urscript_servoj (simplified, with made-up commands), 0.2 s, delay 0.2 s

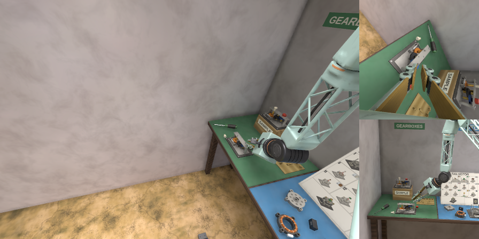R joints -9 42 137 -17 -44 -64, 769 188 939, 65 31 -69, 75 -11 65, 14. Torso joints 158. Camera 52 256 1598, 66 41 -63, 53 -85 0
servoj([-0.1580, 0.7248, 2.3826, -0.2953, -0.7715, -1.1179])
rq_move(234)
set_torso([0.158])

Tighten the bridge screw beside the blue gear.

servoj([-0.2362, 0.6417, 2.1977, -0.1785, -0.1787, -1.6001])
